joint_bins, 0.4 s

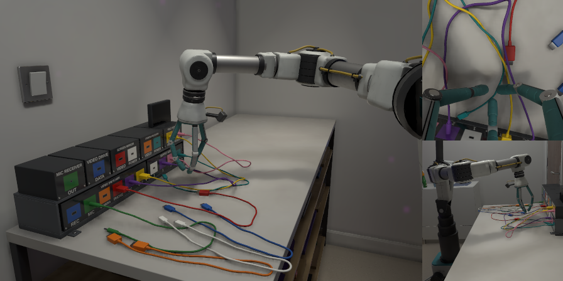R joints 107 55 -94 92 -95 89 147, 618 -292 69, 15 -9 -98, 35 94 -3, 15, tips 0 -14 200, 12 7 199, -12 7 200. Torso joints 246. Base. Camera 199 548 393, 37 -89 -25, -93 -38 -1

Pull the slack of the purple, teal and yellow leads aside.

123 107 123 84 126 119 118 22 128 128 128 128 128 128 128 128 128 128 128 128 128
